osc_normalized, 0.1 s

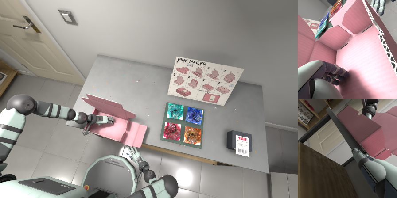R 306 -210 732, 27 32 -91, 59 69 42, 25, tips 47 87 62, 23 121 81, 3 129 86, -15 122 82. L 449 29 814, 2 -2 -100, -43 90 -2, 77, tips 13 5 105, 17 -84 105, 3 -85 105, -11 -85 102. Base. Camera 290 -317 1819, 38 10 -92, 25 -97 0

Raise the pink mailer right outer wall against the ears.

[0.006, -0.002, 0.004, 0.000, 0.000, 0.000, 0.37, 0.000, 0.000, 0.000, 0.000, 0.000, 0.000, 0.000, 0.000, 0.000, 0.000, 0.000, 0.000, 0.000, 0.000, 0.000, 0.000, 0.000, 0.000, -0.88, 0.000, 0.000, 0.000, 0.000, 0.000, 0.000, 0.000, 0.000, 0.000, 0.000, 0.000, 0.000, 0.000, 0.000, 0.000]
